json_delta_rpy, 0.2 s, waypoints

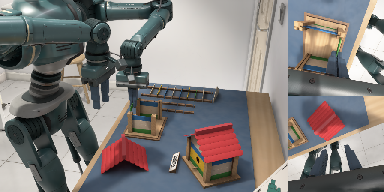R 356 -210 1078, 0 0 -100, 0 -100 0, 40. L 347 27 957, 0 0 -100, -99 -17 0, 1. Base. Camera 813 -945 1513, -36 82 -44, 92 39 -1

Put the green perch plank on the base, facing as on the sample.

{"right": {"position": {"x": 0.5, "y": -0.2, "z": 1.0}}, "left": {"position": {"x": -0.5, "y": -0.4, "z": -5.9}, "rotation": {"roll": -0.1, "pitch": 0.4, "yaw": 0.0}, "grip": 0.00}, "base": {"forward": -0.1, "left": 0.1, "turn_left": 0.0}}
